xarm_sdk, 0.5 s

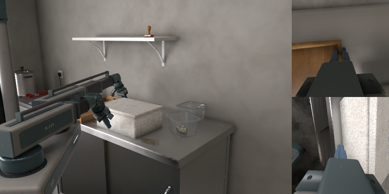R 279 408 60, 22 57 -79, 71 46 53, 0. L 378 927 32, 35 24 -90, 69 -72 8, 13. Camera 422 -972 563, 5 97 -24, 100 -5 -2
right.set_servo_cartesian([278.8, 408.1, 59.8, 146.3, -17.8, 134.6])
right.set_gripper_position(0)
left.set_servo_cartesian([378.2, 927.3, 31.9, 175.0, -24.8, 45.8])
left.set_gripper_position(140)

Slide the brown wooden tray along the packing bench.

right.set_servo_cartesian([279.1, 408.0, 59.6, 146.2, -17.8, 134.6])
right.set_gripper_position(2)
left.set_servo_cartesian([407.2, 855.3, 32.5, 170.8, -24.0, 36.4])
left.set_gripper_position(2)
